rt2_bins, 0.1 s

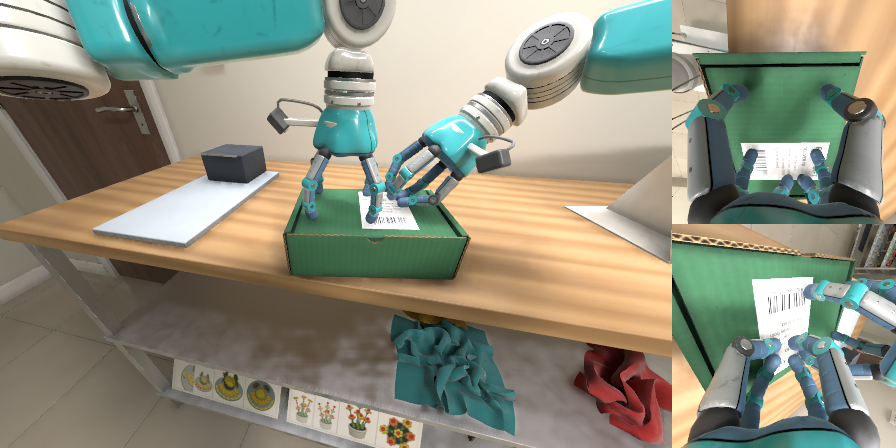R 498 -10 89, -8 64 -76, 60 64 48, 16, tips 0 -13 122, 16 0 123, 0 16 123, -14 0 122. L 467 74 86, 2 5 -100, 58 81 5, 100, tips 0 57 123, 56 0 123, 0 -57 123, -57 0 123. Base. Head 12 32. Camera 162 19 233, 83 18 -52, 21 -98 0

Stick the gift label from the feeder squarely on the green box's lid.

0 121 127 128 128 128 128 215 128 128 128 128 128 128 128 128 128 128 128 128 128 128 128 128 128 128 53 128 128 128 128 128 128 128 128 128 130 128 128 128 128 128 128 128
